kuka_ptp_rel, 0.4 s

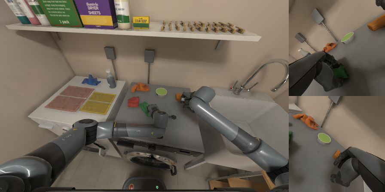R joints 12 55 -25 119 28 -71 49, 559 -273 958, 0 1 -100, 100 -8 0, 28, tips 17 24 124, 26 69 125, 6 69 125, -15 69 121. L joints 49 17 -83 90 1 -89 105, 539 -68 872, 21 5 -98, -95 -23 -22, 33, tips 17 -26 122, 26 -74 124, 6 -77 124, -15 -75 121. Torso joints 720. Base. Head 0 46. Camera 131 0 1477, 70 0 -72, 0 -100 0

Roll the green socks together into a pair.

R: PTP_REL {A1 0.08, A2 -0.04, A3 -0.05, A4 -0.13, A5 0.02, A6 0.03, A7 -0.04}
R: GRIP(28.3)
L: PTP_REL {A1 0.14, A2 -0.17, A3 -0.58, A4 -1.13, A5 -1.24, A6 0.67, A7 0.64}
L: GRIP(14.2)
L: SET_thumb({thumb_x 0.3, thumb_y -7.1, thumb_z -1.3})
L: SET_index({index_x -0.2, index_y 7.3, index_z -0.4})
L: SET_middle({middle_x 0.0, middle_y 6.5, middle_z -0.6})
L: SET_ring({ring_x 0.4, ring_y 6.1, ring_z -0.1})
